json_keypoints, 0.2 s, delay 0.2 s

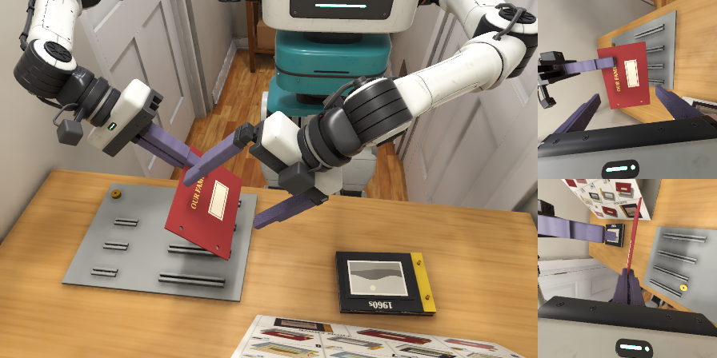R 492 -238 224, 0 70 -72, 0 -72 -70, 2. L 568 -172 241, 0 -72 -69, 0 69 -72, 128. Base. Camera 902 -75 686, -65 -7 -76, -8 100 -2
{"right": {"points": [491.8, -321.3, 310.6, 492.0, -230.0, 232.0, 492.0, -245.8, 216.7]}, "left": {"points": [568.2, -85.8, 324.0, 568.0, -121.1, 187.5, 567.5, -223.6, 294.3]}, "base": [0.0, 0.0, 0.000]}

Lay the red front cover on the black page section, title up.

{"right": {"points": [491.4, -321.4, 310.8, 491.6, -230.7, 231.6, 491.6, -245.3, 217.5]}, "left": {"points": [567.8, -88.8, 319.9, 567.9, -124.0, 183.4, 567.7, -226.6, 290.1]}, "base": [-0.1, 0.0, 0.000]}
